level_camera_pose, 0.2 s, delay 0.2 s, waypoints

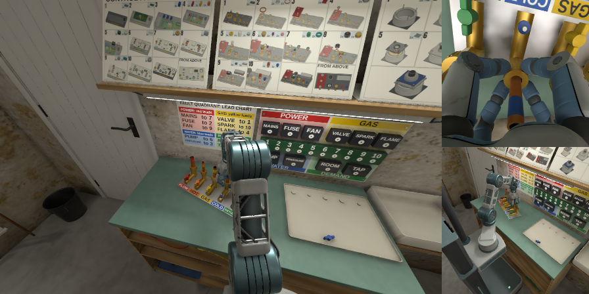R 35 649 537, 0 100 0, -42 0 91, 28, tips 0 -23 156, 24 0 157, 0 24 157, -23 0 157. Base. Camera 735, 0 61 79, 100 0 0
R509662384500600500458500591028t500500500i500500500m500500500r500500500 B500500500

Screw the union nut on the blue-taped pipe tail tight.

R509662384500600500517500599013t500515492i474500486m500476487r525500487
